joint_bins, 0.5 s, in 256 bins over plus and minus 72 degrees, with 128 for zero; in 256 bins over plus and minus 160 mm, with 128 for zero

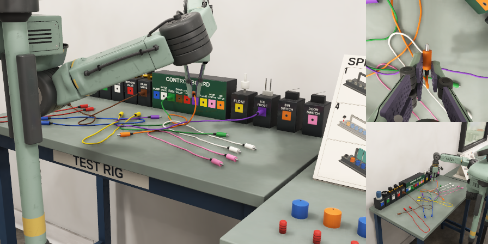R joints 63 110 -78 102 113 -93 -3, 703 -56 117, 4 5 -100, 72 -69 -1, 11. Torso joints 618. Base. Camera -339 -953 394, 72 65 -26, 67 -74 1

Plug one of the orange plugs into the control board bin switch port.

113 122 114 109 115 133 184 1 128 128 128 128
